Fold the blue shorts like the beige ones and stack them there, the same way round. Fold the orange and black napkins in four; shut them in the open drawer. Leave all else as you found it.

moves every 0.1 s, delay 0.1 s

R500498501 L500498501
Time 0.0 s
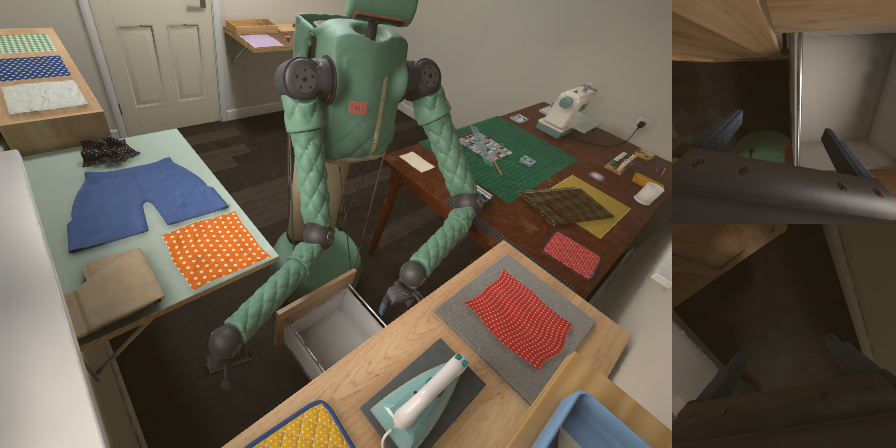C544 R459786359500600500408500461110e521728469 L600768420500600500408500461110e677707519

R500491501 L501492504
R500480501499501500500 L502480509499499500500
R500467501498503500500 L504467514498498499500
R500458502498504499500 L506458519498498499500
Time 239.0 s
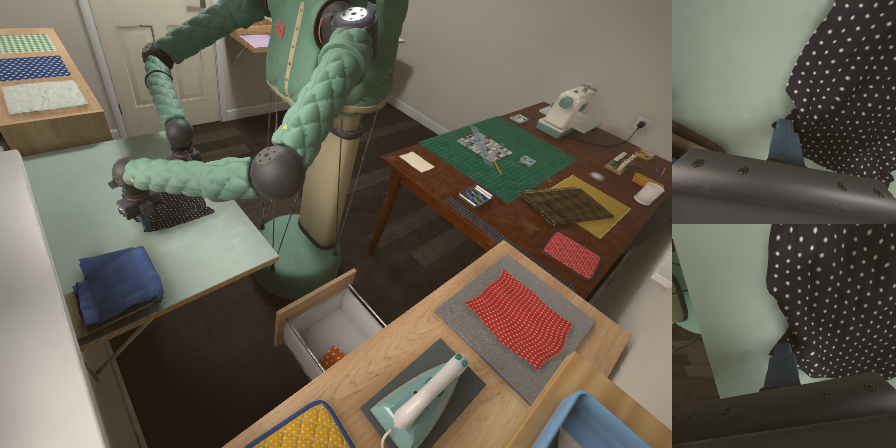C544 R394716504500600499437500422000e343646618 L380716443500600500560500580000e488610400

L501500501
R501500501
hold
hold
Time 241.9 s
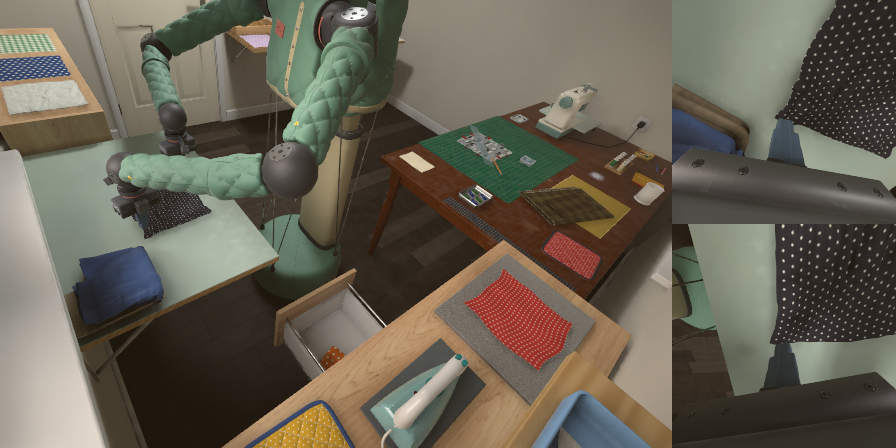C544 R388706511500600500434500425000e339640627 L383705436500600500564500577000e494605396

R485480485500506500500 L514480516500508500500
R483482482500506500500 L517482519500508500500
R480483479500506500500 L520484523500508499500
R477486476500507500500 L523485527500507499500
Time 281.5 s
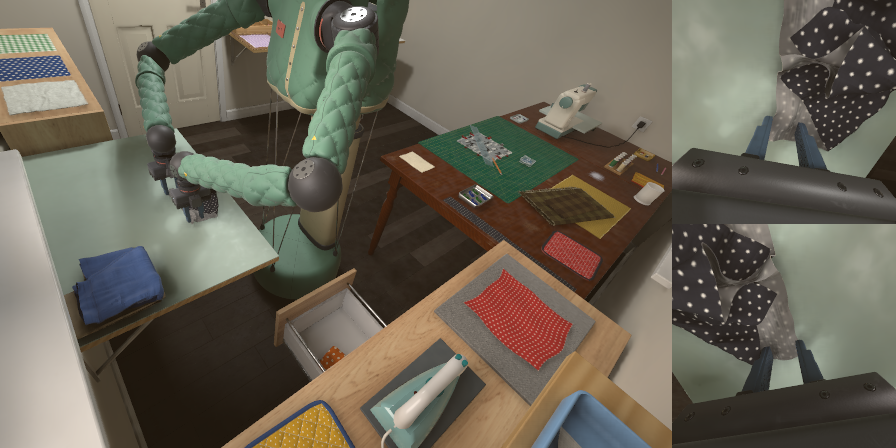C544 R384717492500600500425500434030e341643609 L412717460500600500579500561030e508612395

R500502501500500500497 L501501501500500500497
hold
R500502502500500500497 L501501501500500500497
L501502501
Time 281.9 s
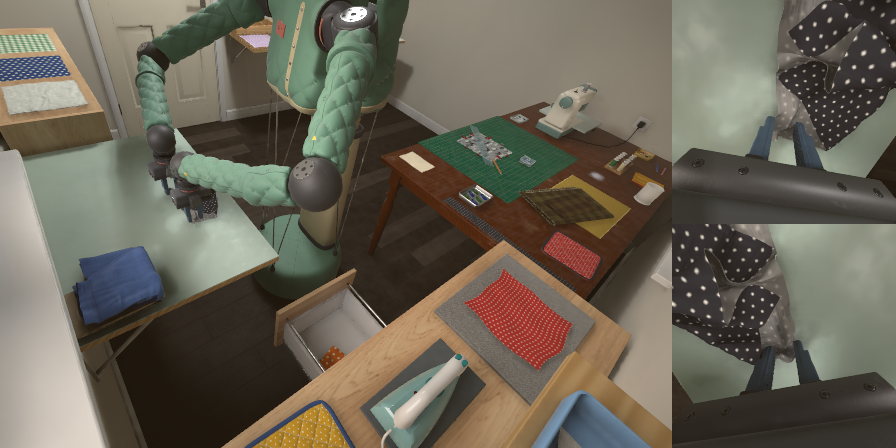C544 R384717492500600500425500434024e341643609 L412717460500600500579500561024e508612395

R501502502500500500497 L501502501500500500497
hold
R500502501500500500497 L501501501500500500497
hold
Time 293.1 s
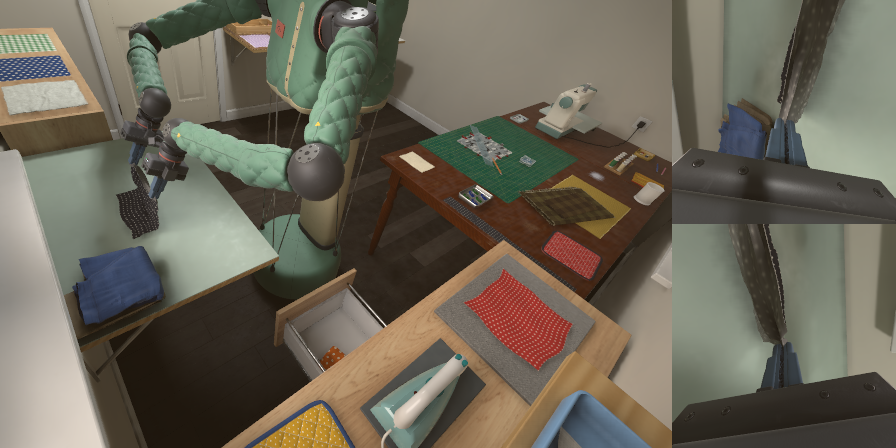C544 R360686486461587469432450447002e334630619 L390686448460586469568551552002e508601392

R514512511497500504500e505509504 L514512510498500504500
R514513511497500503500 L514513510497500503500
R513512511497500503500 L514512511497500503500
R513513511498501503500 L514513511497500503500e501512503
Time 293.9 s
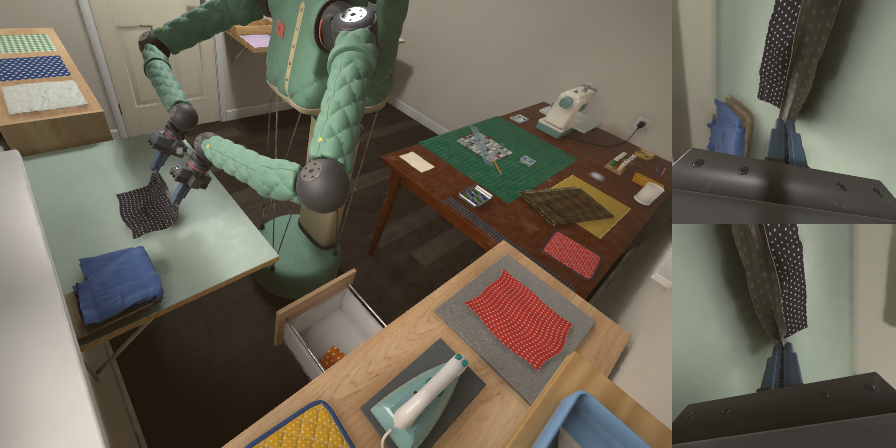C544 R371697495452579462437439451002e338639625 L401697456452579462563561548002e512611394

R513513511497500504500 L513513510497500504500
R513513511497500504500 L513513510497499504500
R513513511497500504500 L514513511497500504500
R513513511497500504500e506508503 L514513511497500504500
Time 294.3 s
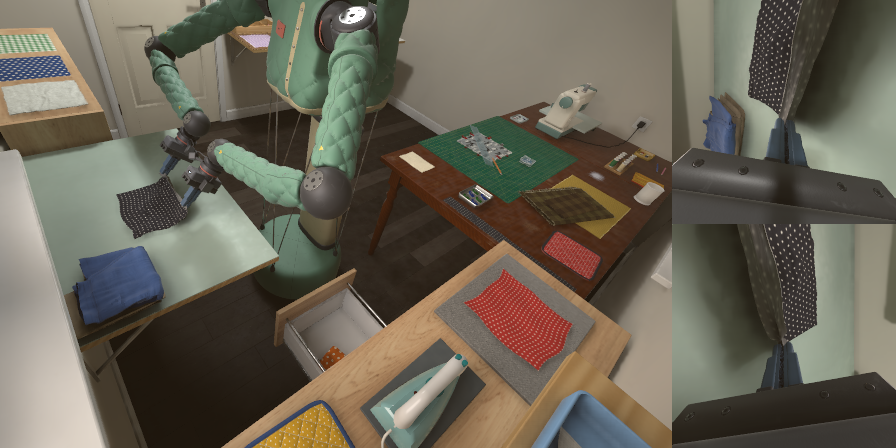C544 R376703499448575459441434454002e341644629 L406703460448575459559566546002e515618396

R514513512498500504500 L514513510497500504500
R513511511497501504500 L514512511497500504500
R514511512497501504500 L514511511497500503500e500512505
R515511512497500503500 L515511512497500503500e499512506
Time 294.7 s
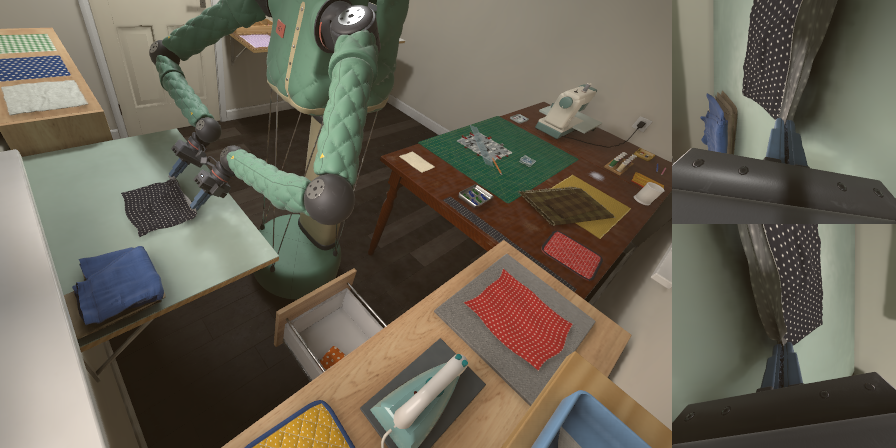C544 R382708503444570456444429457002e344648631 L412709465444570457556571543002e517624399

R515510512498500503500 L514509511497500503500e501511505
R512508511498500503500 L513507510498500503500e502510505
R509505508 L510505507498500502500
L506502504
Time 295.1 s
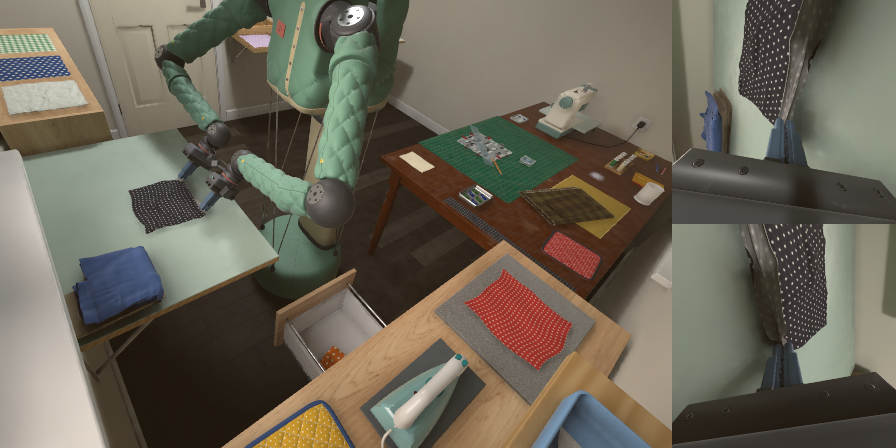C544 R387712508441566454448425459002e348652633 L417713469441566454553575541002e518629401

R502500502
hold
hold
R500499501500500500525 L500498501500499500525
R501498502
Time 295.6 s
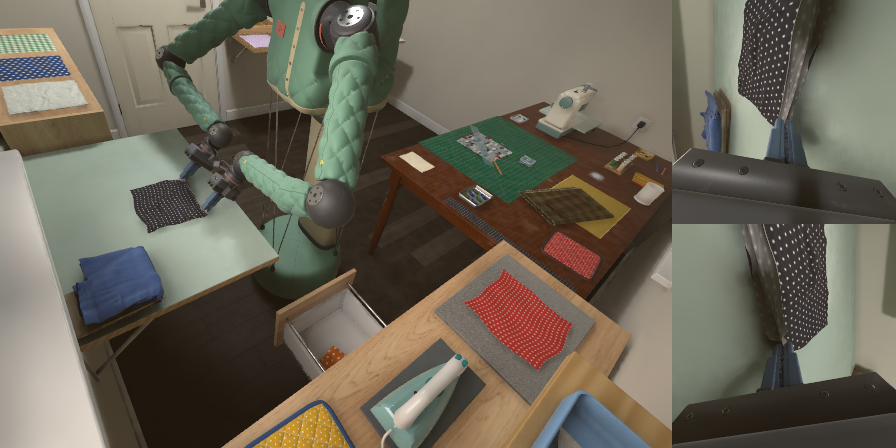C544 R388713508441567454448425459002e348653634 L418713469441566454552575540002e519630401

hold
L501498502
R501499501500500501500
L501499503
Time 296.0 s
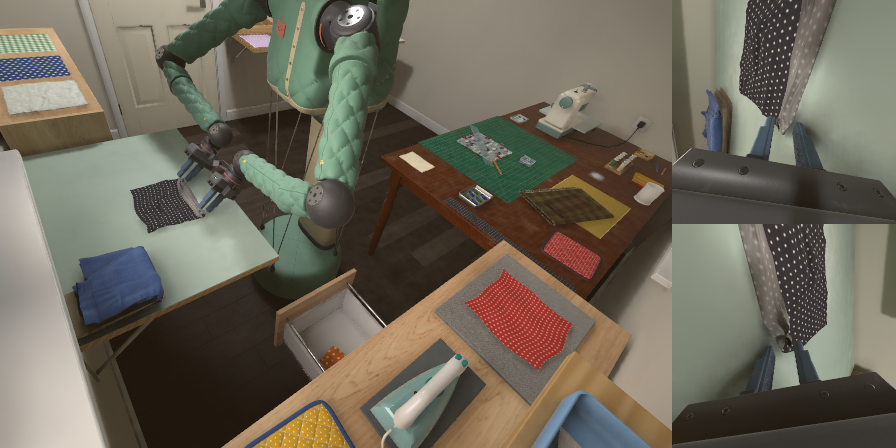C544 R388713508441566454448425459027e348653634 L418713469441566453552575540026e519630401

L501499503501500500500
R501499502 L501499503
R501498502 L501498502
L501498502
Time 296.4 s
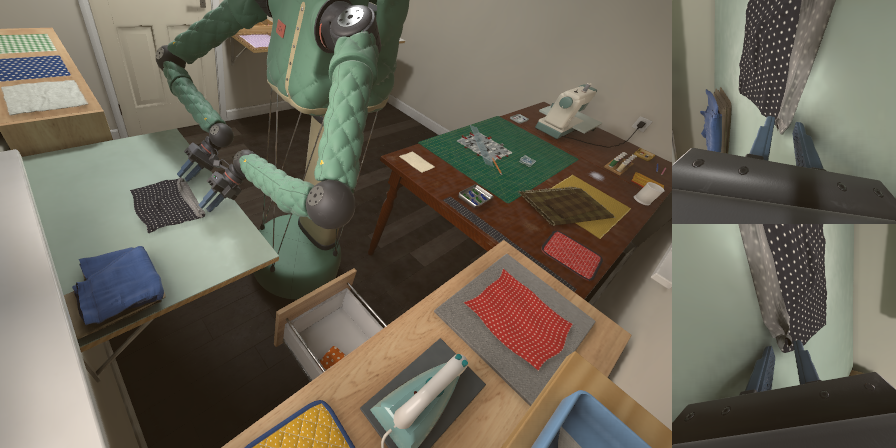C544 R388713508441566454448425459027e348653634 L418713470441566454552575541027e519630401

hold
hold
R505497503500500499500 L504497504501500499500
R509494506501500497500 L509494508502500497500
R510492508503500495500 L510492509503500495500
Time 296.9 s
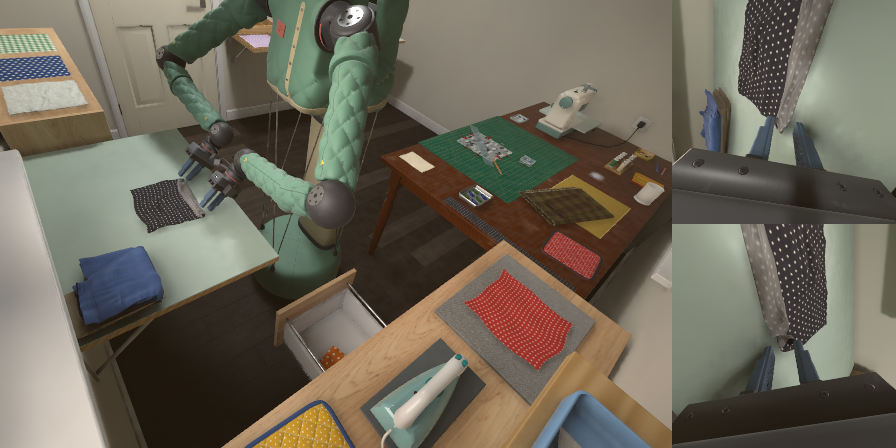C544 R389712509441567454447426459027e348653634 L419712471442567454553574542027e519630401

R508490506505500494500 L508490507504500494500
R505488504507500492500 L505488504506500491500
R502487502508500490500 L502488502508500489500e495482492
R500488501508500489500 L500487501508500489500e493480492
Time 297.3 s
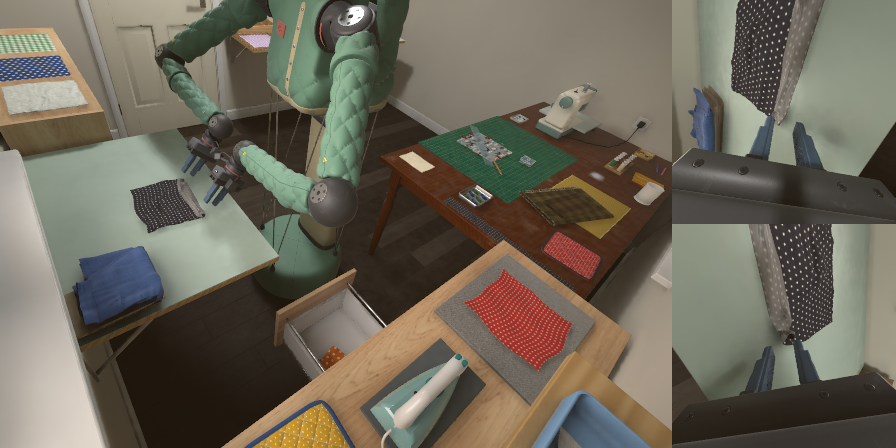C544 R392708511449576460440435453027e347651634 L422708473449576460560565547027e520627400

R500486501508500488500 L500486501508500489500e494481493
R501485501509500488500 L501485501509500489500e495481493
R501485501508500489500 L501485502509500489500
R501487501507500491500 L501487501507500491500
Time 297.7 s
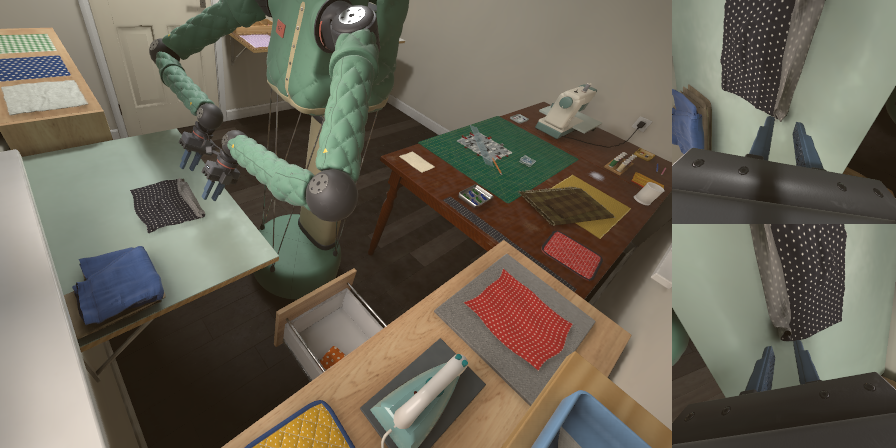C544 R392703511462588470431452446027e344647632 L422703473462588470569548554027e518619397

R501490502505500494500e494491494 L501490501505500493500
R501494501503500497500e495493495 L501494501
hold
hold
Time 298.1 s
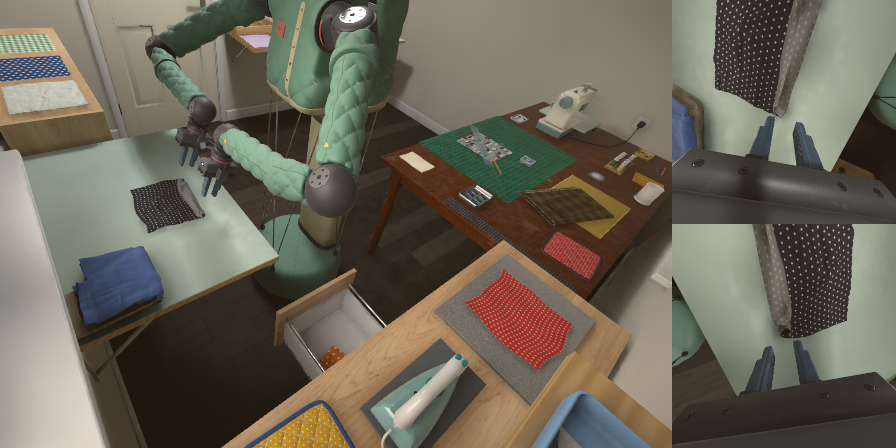C544 R392699511469592476428461443027e341643630 L422699473470592476573539557027e517615395

hold
R496499498501500498511 L495499498502500498511
R491499494503500495500 L490499494503500496500
R485499491505500493500 L485499490505500493500
R483499490506500492500 L482500488506500492500
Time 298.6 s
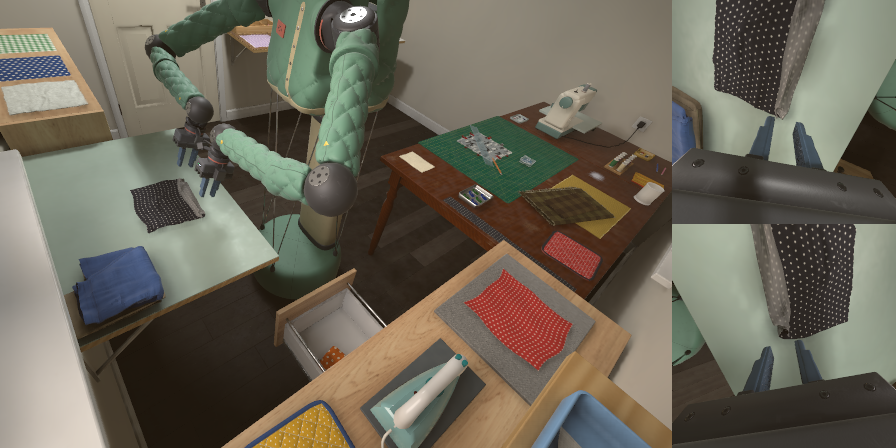C544 R390700510472593478426465442039e341643630 L420700472472593478574535558035e516613395

R482500489507500491500 L480500487507500492500
R482501489507500491500 L481500487507500491500
R483502490506500492500 L482501488506500492500
R484503490506500492500 L482503488506500492500e482494501
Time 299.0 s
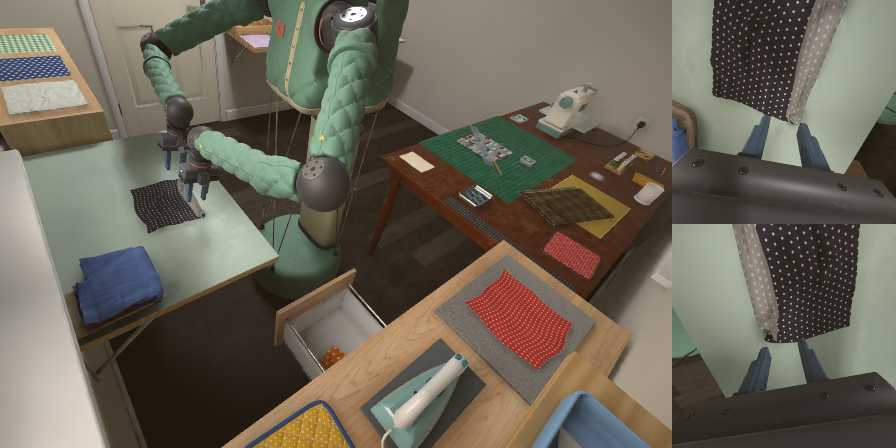C544 R383700505484598488423480440038e339640626 L412700466484598488577520561038e512610394

R484506490506500492500 L483506489506500492500e481496502
R485508490506500492500 L483508489506500492500e481499503
R487508492505500494500 L486508491505500493500
R490505494503500495500 L490505493504500495500
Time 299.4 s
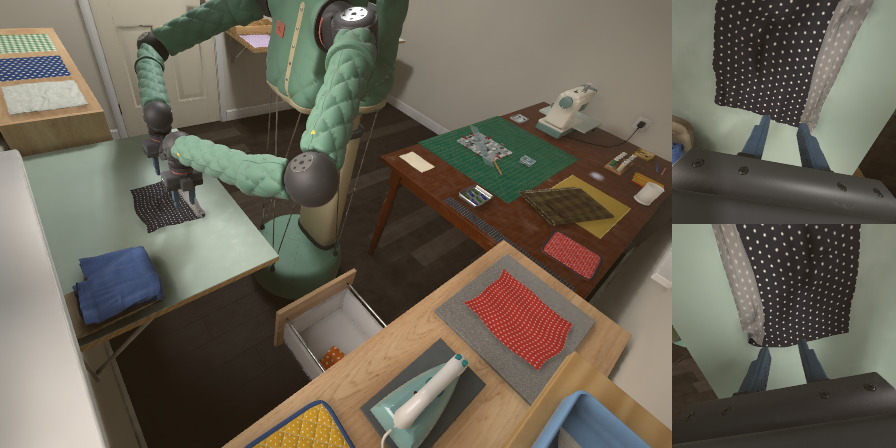C544 R376703500496600497421495438038e338638621 L404703461496600496578506562038e505608395

R496502498 L496502498
L499499500
hold
hold
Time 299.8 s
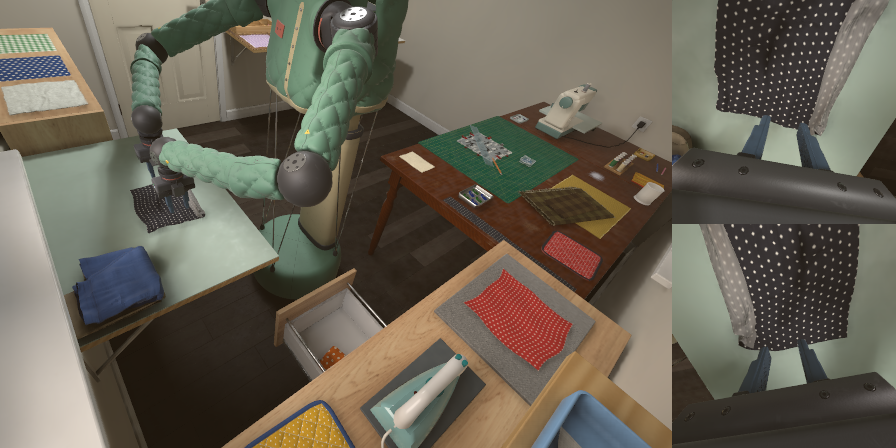C544 R373705499500600499421500438038e338639620 L402705459500600500579500562038e503608395

R501503502500501500500 L500503501
R501507502501502500500 L500508501
R502511503501502500500 L500512501
R502513504500503501500 L500513500
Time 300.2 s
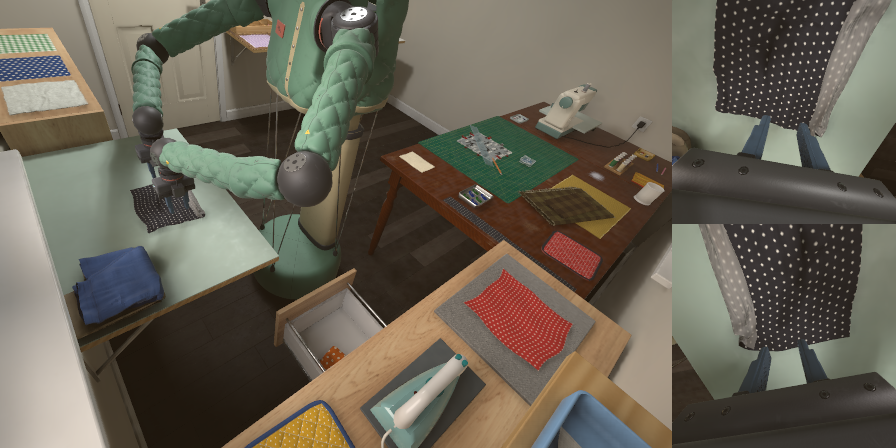C544 R374707499500600500420500439038e338639620 L401707459500600500579500562038e502609395

R503514505500503501500 L500513501
R503513505500503500500 L500513501
R503510504 L500511501
R502508504500502500500 L500507501
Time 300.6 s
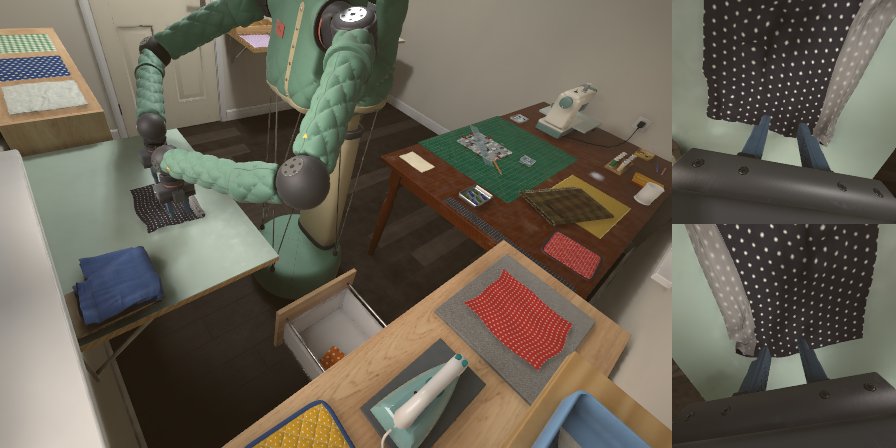C544 R374713500500600500418500443038e340642621 L401713459500600500579500562038e502613397

L500503501
hold
hold
L501499501
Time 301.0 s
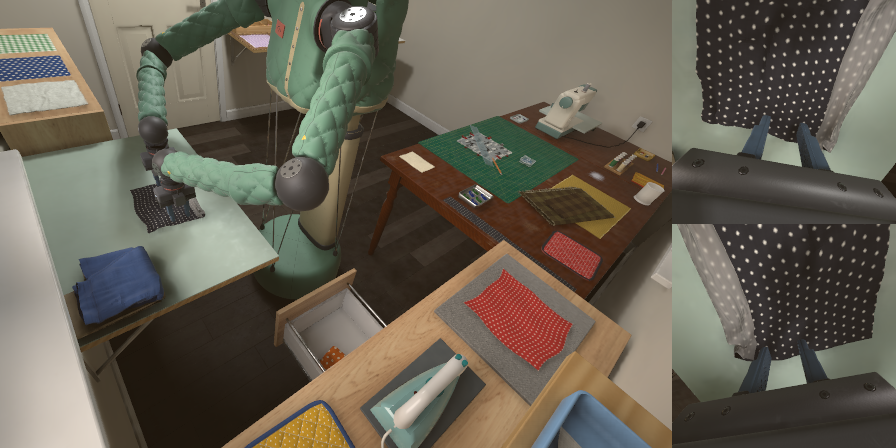C544 R375715501500600501417500444038e341643621 L401715459500600500579500562038e501614397

R500499501
R500500501 L501500501
R500502501 L500501501
R501502500 L500502501
R501502500 L501502501
R501502501 L501502501
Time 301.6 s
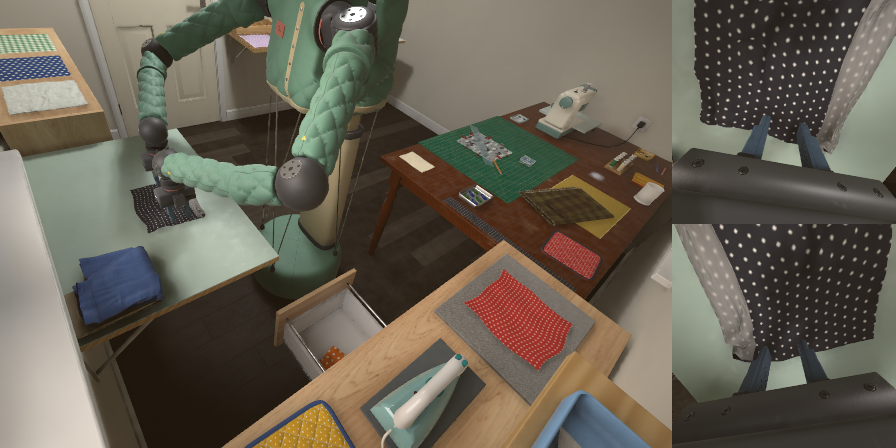C544 R375716501500600501417500444038e341644621 L401716459500600500579500562038e501614397

R500502501 L501502501
R500502501 L500502501
hold
hold
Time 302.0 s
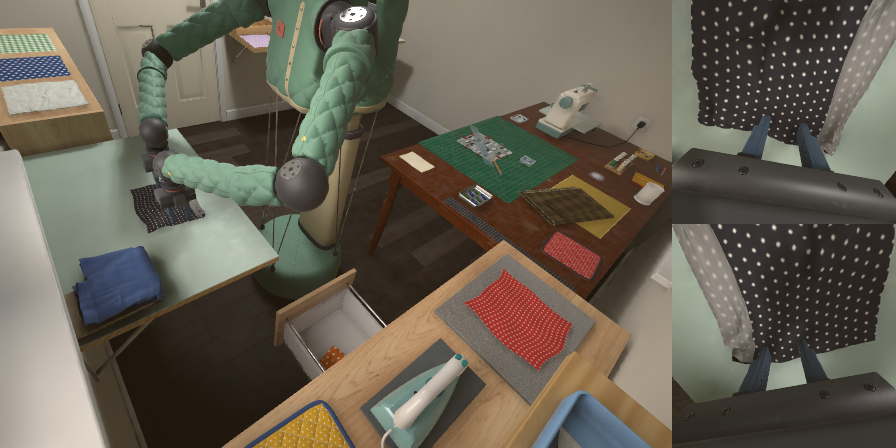C544 R375717501500600500417500444038e341644621 L401717459500600500579500562038e501615397

hold
hold
R501502501500500500497 L501502501500500500497
L501501501
R501501501500500500497 L501501501500500500497
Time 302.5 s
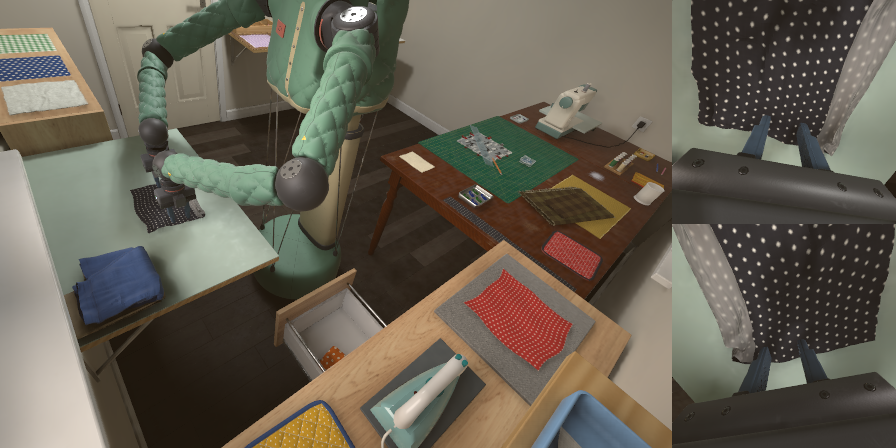C544 R375717501500600500417500444036e341644621 L401717459500600500579500562036e501615398

hold
R500501501500500500497 L501501501500500500497
hold
R501502502500500500497 L501501501500500500497
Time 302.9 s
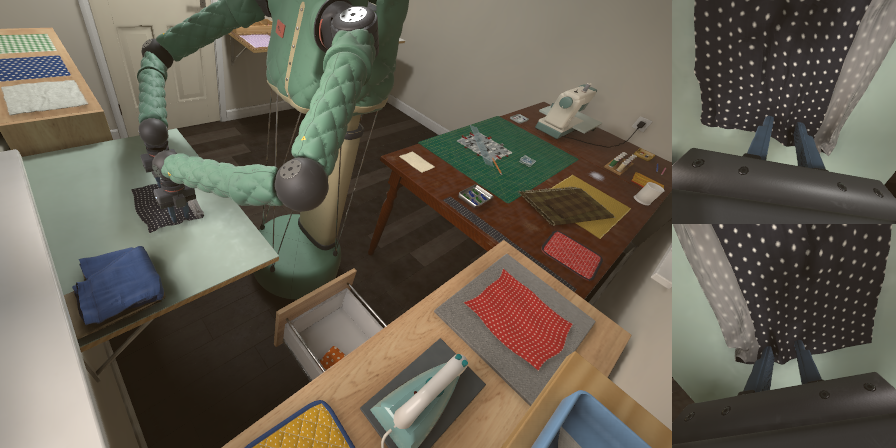C544 R375717501500600501417500444030e341644621 L401717458500600500579500562030e501615398

hold
R501501502500500500497 L501502501500500500497
hold
R500502501500500500497 L501501501500500500497
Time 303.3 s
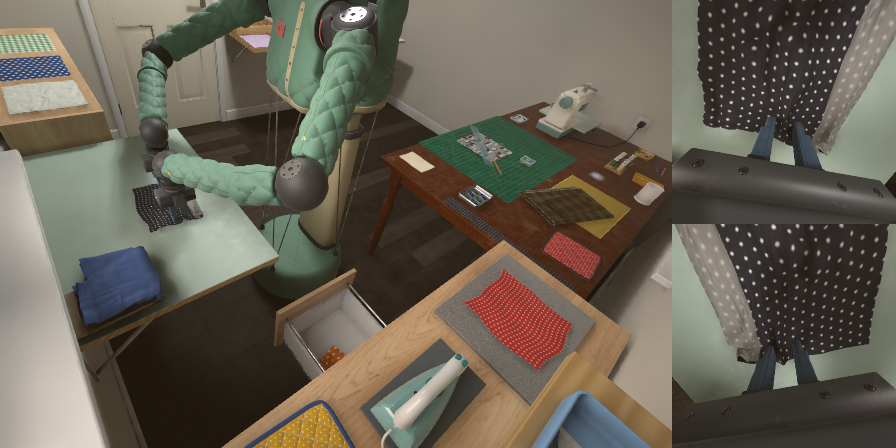C544 R375717501500600501417500444024e341644621 L401717458500600500579500562024e501615398

hold
R500502501500500500497 L501502501500500500497
hold
R501501501500500500497 L501501501500500500497
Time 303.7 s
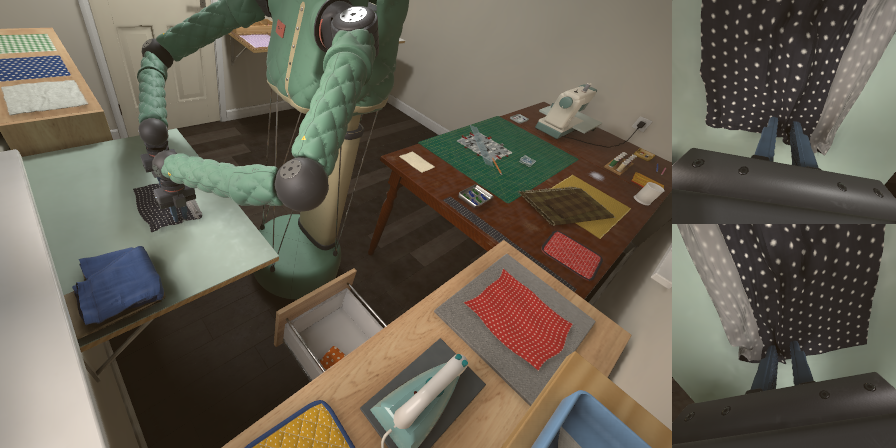C544 R375717501500600501417500444019e341644621 L401717458500600500579500562019e501615398

hold
R501502501500500500497 L501502501500500500497
hold
R501502501500500500497 L502501501500500500497
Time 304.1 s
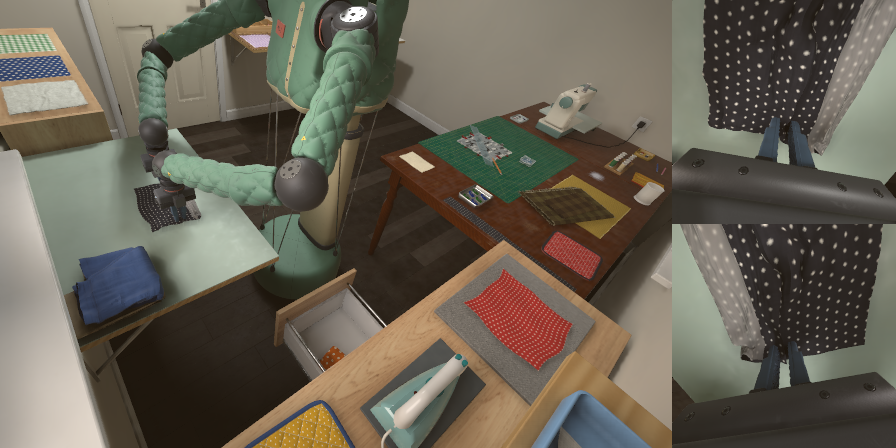C544 R375717501500600501417500444013e341644621 L401717458500600500578500562014e501615398

R501501501
R500501501500500500497 L501502501500500500497
R500502501
R500502501500500500497 L501502501500500500497
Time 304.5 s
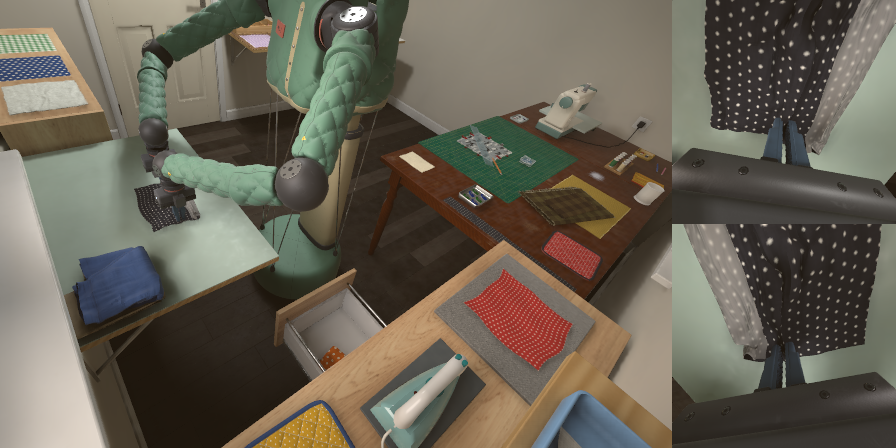C544 R375717501500600501417500444006e341644621 L401717459500600500578500562006e501615398

L501501501
hold
L501502501
hold
R500501502
hold
L501501501
R501502501
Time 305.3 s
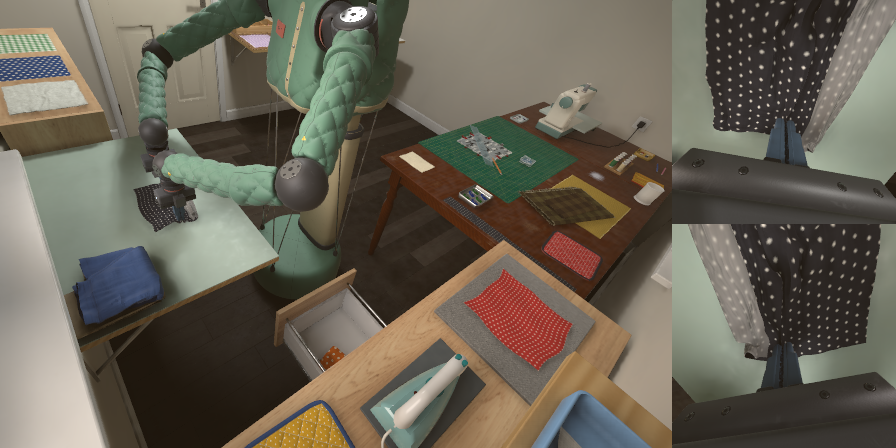C544 R375717501500600501417500444002e341644621 L401717459500600500578500562002e501615398

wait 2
R500496500499500500497 L501496501500501500497
R499490500499499500500 L501490501
R497483498 L500482500
R497479497500498500504 L500478500500500500504
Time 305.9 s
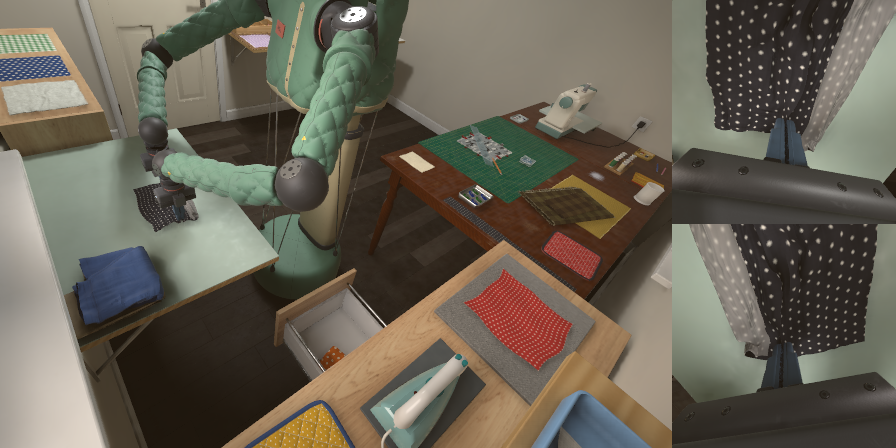C544 R374715501500600500417500444002e341644621 L401715459500600500579500561002e501614397

R497477497499498500500 L500477500
R496477497 L499477499500500501500
R495477496499499501500 L498477498499500502500
R494477495499498502500 L497477497498500502500
